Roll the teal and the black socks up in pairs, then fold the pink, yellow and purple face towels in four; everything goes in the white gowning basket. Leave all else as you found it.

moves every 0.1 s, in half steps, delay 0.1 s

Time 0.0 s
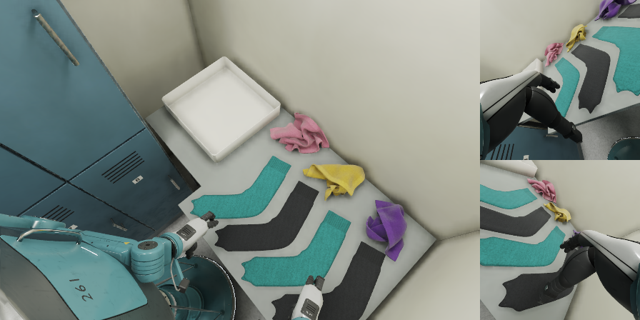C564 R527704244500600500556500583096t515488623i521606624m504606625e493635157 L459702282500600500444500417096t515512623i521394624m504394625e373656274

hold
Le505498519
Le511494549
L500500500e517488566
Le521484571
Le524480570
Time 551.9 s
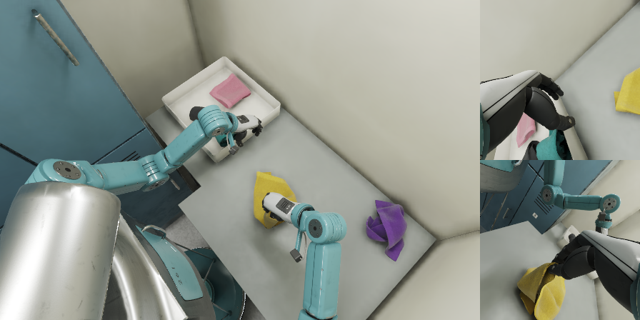C564 R509703302485598514428479566000t520535625i521550625m506547626e526685217 L493707367500600500424500435052t515487624i521420625m504419625e416696331

hold
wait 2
Re489508504
Re469526515
Re451536527
Re444536532
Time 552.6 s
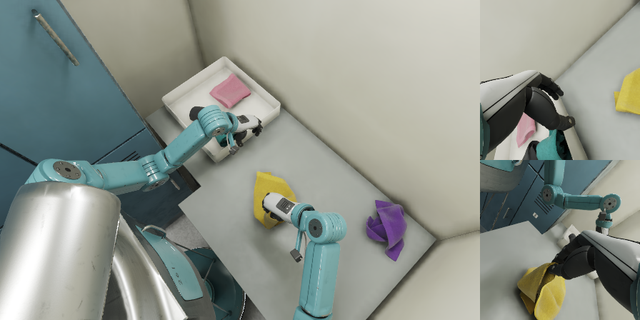C564 R509703302484598514428479566000t520535625i521550625m506547626e523687218 L493707367500600500424500435052t515487624i521420625m504419625e416696331

Re443532536
Re442528538
Re447520536
hold
hold
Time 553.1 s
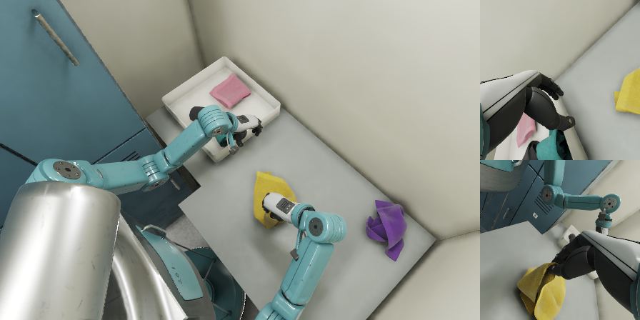C564 R509703303484598514428479566000t520535625i521550625m506547626e509695228 L493707367500600500424500435052t515487624i521420625m504419625e416696331

hold
R500500500
R498500499 L503500499500502500500t500495500i500505500m500505500
R499504497 L504502495500506500500e497498507
R498508495499500497500e508502486 L508502491500510500500t500498500i500501500m500501500e492494518
R495510491e511500479 L513502486499514502500t500490499i500506499m500503499e491490520
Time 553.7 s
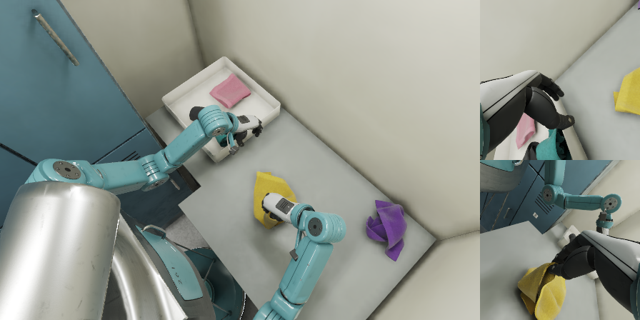C564 R508703302485598514428479566000t520535625i521550625m506547626e508695228 L493707366500600500423500436045t515484624i521423625m504423625e415696331

R494512489499500497500e510502478 L515504480499520502500t500499500i500501500m500501500
R493518486499500497500e506504476 L519504478497524501500t500493499i500506499m500504499
R493520486496500498500e506504476 L520504474497526501500t500503500i500498500m500500501
R493518486496500498500e508500477 L523504473499528502500
R493516486497500497500e504502480 L521506472499528502500t500504501
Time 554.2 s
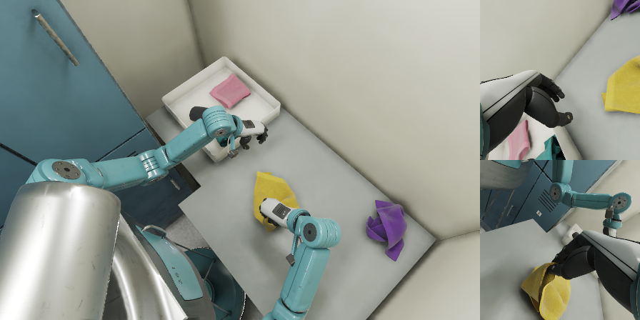C564 R507707299487598512427482566000t520535625i521550625m506547626e510696222 L497708361498600499413498451036t515478624i521428625m504426625e415694334

R495516487497500497500e499504482 L521506472499526502500
R494516489497500497500 L523504473499526502500
R494518489 L523504473499526502500
R492516488497500497500 L521506472497526501500
R493514486497500497500 L522506470497526501500e506486516
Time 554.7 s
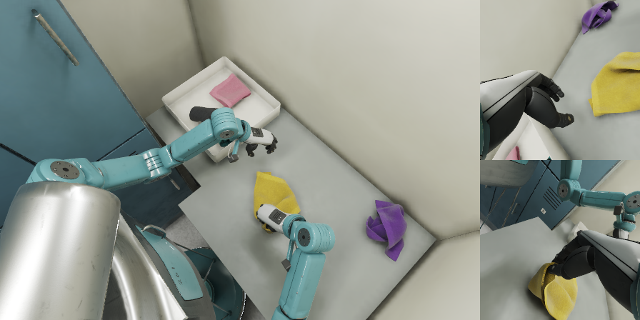C564 R505712296490599510427486567000t520535625i521550625m506547626e510697217 L503709353496600500403496475042t515482625i521425625m504425626e419692335

R492514488497500497500i498481491 L522504470499528502500e506482522
R494514489497500497500 L521506472499526502500e511486514
R496514489 L522506470499526502500
R494512489498500499500 L523504468501526503500
R494512489498500499500 L523506467501526503500e521480511
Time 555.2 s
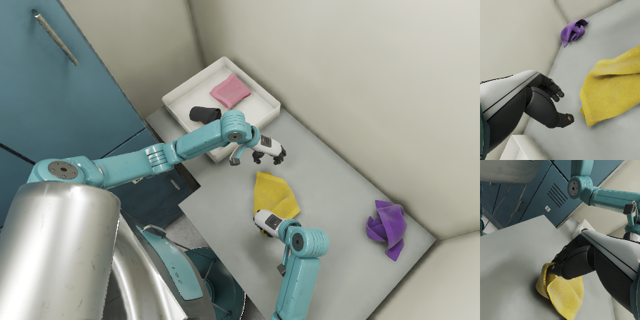C564 R504716292493599507426490567000t520535626i521550625m506546625e508699214 L509711346494600500400494499042t515482625i521425625m504425626e422689338

R494512489497500497500 L525506467500526504500e520474520
R494512489 L523506468500526504500e522472520
R494512489 L523506467500526504500e524476510
R496510489498498499500 L523506467503526503500
R496510489497500497500 L524506465501526503500
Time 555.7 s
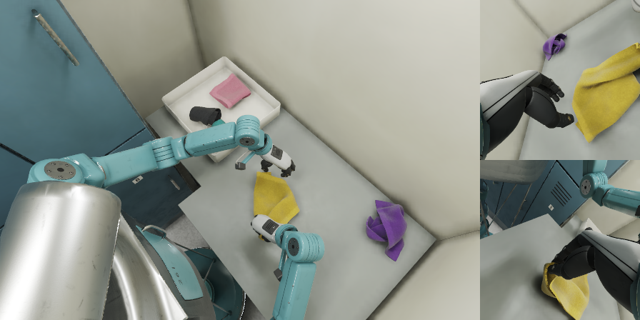C564 R502719289494600506426492567000t520535626i521550625m506546625e507700211 L515712337491600503403490523042t515482625i521425625m504425626e428683341

R494510489 L523506467500526504500
R493510490498500499500 L522506464500528504500
R495510491 L525506463503528503500
R496510489499500497500 L524508465503526503500
R496508489497500497500 L522506466500524504500
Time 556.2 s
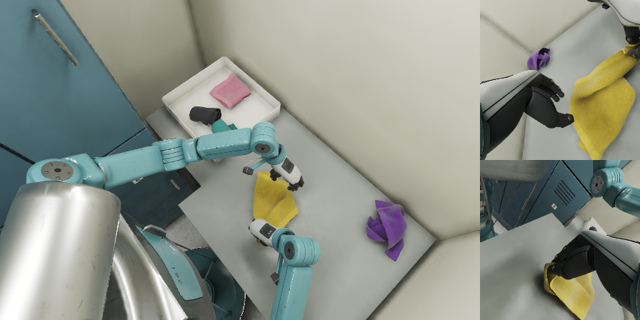C564 R501722287496600504426494567000t520535626i521550625m506546625e506700208 L521714327488599507412486546042t515482625i521425625m504425626e437678338

R495506491 L521506468500522504500
R496506494 L518506473501518503500
R497504497 L513504480502514501500
R499502497 L506502487500508500500
R498500499
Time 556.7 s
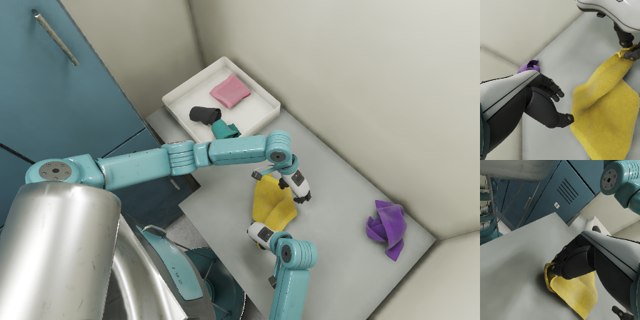C564 R500723285497600503426496567000t520535626i521550625m506546625e505701206 L526716320487599511423483561042t515482625i521425625m504425626e445674333

L500500500500500500500
hold
R500500500499500497500
hold
R500500500500500500500
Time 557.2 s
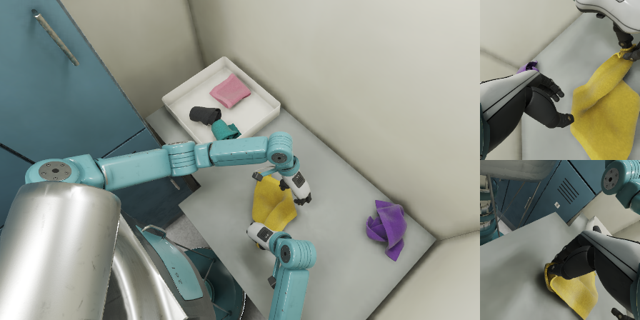C564 R500723284498600502426497567000t520535626i521550625m506546625e505701206 L526716319487599511424483562042t515482625i521425625m504425626e446674332

hold
L501500498
L502502495501502503500
L503502488501504503500
L501504483502504501500
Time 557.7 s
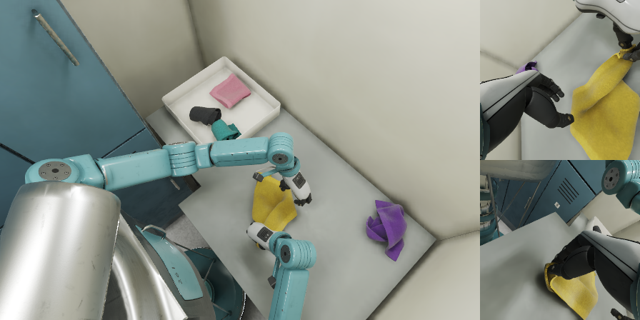C564 R500723284498600502426497567000t520535626i521550625m506546625e505701206 L526716319486598511424482563042t515482625i521425625m504425626e446674332

L501506478504506502500e505492498
L502510475503508503500e512486499
L504510476503508503500e513488495
L502512475505508504500e512492492
L502510477505508504500e513490490
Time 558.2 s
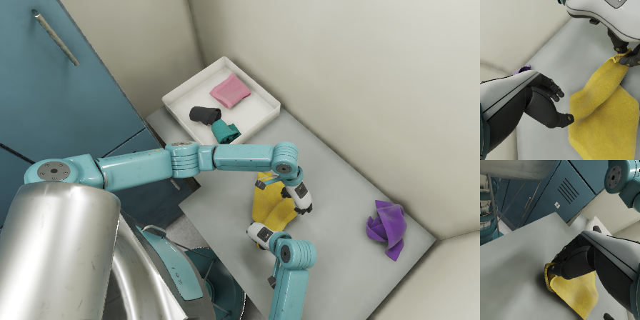C564 R500723284498600502426497567000t520535626i521550625m506546625e505701206 L527718313484598515429478567042t515482625i521425625m504425626e448672331

L502512477503508503500e513490490
L502514481503508503500e513490490
L503516484503508503500e513490490
L502516486503508503500e513490490
L501516487503506503500e511490490
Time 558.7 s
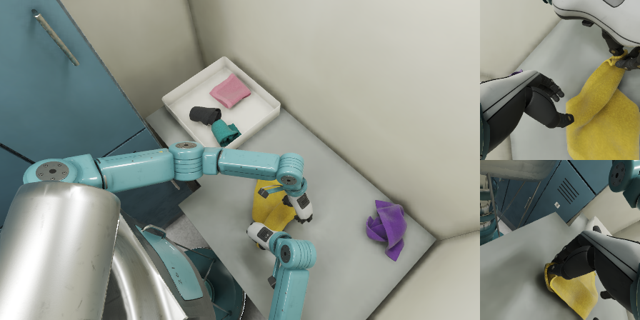C564 R500723284498600502426497567000t520535626i521550625m506546625e505701206 L527722307482596520435473571042t515482625i521425625m504425626e452669328

L502516490505508504500e511490490
L501516494505508504500e512490488
L500518496503506503500e509492489
L501518498503504503500e508492491
L501522498503502503500e509494489
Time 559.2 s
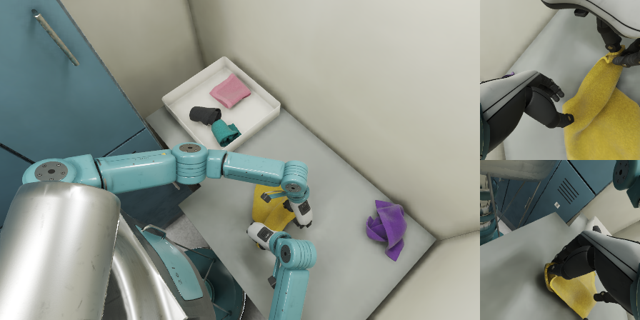C564 R500723284498600502426497567000t520535626i521550625m506546625e505700206 L527726306480595524440469574042t515482625i521425625m504425626e455666325

L500524500503500503500e507496488
L500524500504500502500e507496488
L501522498505500502500e508494486
L499516502e507494494
L495510507
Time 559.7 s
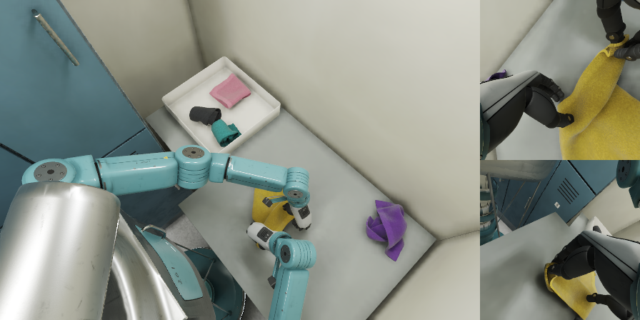C564 R500723284498600502426497567000t520535626i521550625m506546625e505701206 L527732306478593528442464573042t515482625i521425625m504425626e457665322

L493506510
L492504509
Le497496512
L497500501
hold
